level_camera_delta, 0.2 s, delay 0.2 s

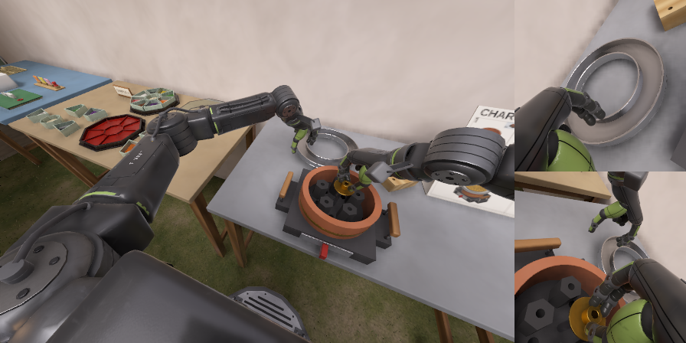R 239 357 278, -1 100 3, -25 -4 97, 13, tips 15 32 124, 23 62 125, 6 59 124, -10 43 56, -22 41 51. L 168 412 498, 1 100 1, -80 2 -60, 70, tips 15 -4 124, 24 -89 126, 6 -89 125, -9 -40 66, -21 -39 59. Base. Head 23 48. Camera 514, 0 75 67, 100 0 0

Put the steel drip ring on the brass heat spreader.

R501500500500500500487t501508497i499494498m500498499r500500500l500500501 L551531522502500499499t500500500i500500500m500500500r500500499l500500500 B500500500 E499500
